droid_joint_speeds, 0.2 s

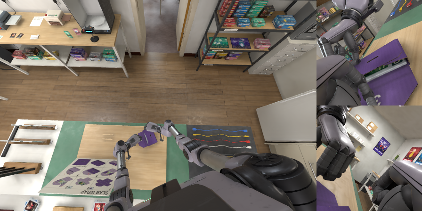R joints 6 -8 39 99 -48 -135, 365 46 54, 34 48 -81, 46 66 59, 5, tips 14 21 108, 22 42 64, 5 40 64, -11 38 59, -27 36 54. L joints -6 2 66 59 -58 -104, 292 130 21, 7 -19 -98, -32 93 -20, 10, tips 15 -17 108, 20 -40 114, 5 -44 74, -11 -40 66, -27 -38 60. Torso joints 760. Base. Camera 210 -19 1026, 31 -12 -94, -36 -93 0

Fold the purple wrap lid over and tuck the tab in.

[0.00, 0.00, 0.00, 0.00, 0.00, 0.00, 0.92, 0.000, 0.000, 0.000, 0.000, 0.000, 0.000, 0.000, 0.000, 0.000, 0.000, 0.000, 0.000, 0.000, 0.000, 0.000, -0.04, -0.15, 0.13, -0.58, 0.06, 0.35, 0.90, 0.000, 0.000, 0.000, 0.000, 0.000, 0.000, 0.000, 0.000, 0.000, 0.000, 0.000, 0.000, 0.000, 0.000, 0.000, 0.000, 0.000, 0.000, 0.00]
